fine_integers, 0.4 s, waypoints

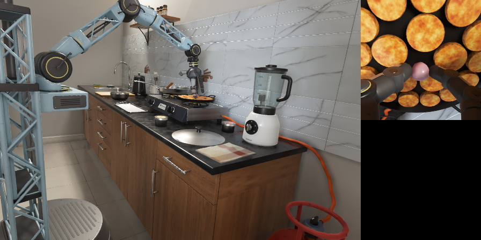R 880 -151 996, 11 -10 -99, 86 51 4, 24, tips 0 -25 176, 30 110 169, 0 22 178, -30 108 169. Base. Camera -248 -1168 1157, 68 69 -23, 72 -69 7
88027,-15100,99599,14921,25950,-519,2398,0,-2538,17607,3034,10959,16911,0,2190,17848,-3034,10765,16924,0,0,0

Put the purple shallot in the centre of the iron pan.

88029,-15076,99612,14919,25947,-514,2429,0,-2642,17606,3034,11059,16911,0,2298,17849,-3034,10770,16918,10,0,-1
